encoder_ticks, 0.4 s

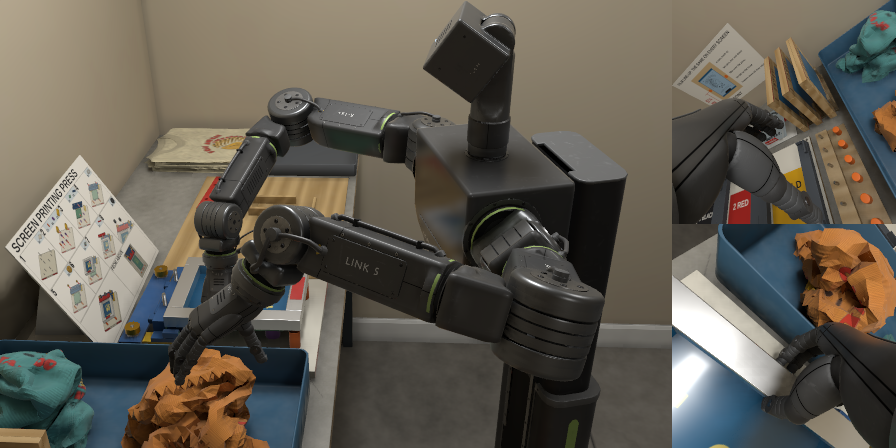R joints 95 46 -115 102 95 -54 -22, 475 -178 98, -10 -36 -93, 23 90 -37, 29, tips 13 19 105, 20 60 105, 5 61 105, -9 36 47, -18 35 42. L joints 143 65 -127 116 86 -67 49, 502 285 360, 0 0 -100, -100 0 0, 81, tips 13 10 103, 18 -89 104, 3 -90 105, -11 -90 102, -24 -88 86. Torso joints 791. Base. Camera 492 1042 962, -16 -86 -48, -98 19 -2
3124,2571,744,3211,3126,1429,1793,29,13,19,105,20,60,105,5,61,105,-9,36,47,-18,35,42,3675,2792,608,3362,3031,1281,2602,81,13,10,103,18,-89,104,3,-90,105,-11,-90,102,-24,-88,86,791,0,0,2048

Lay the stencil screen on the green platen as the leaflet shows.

3110,2560,739,3199,3112,1436,1796,14,16,51,92,18,44,101,4,46,100,-9,36,46,-18,35,42,3675,2793,608,3363,3031,1281,2602,81,13,10,103,18,-89,104,3,-90,105,-11,-90,102,-24,-88,86,791,0,0,2048
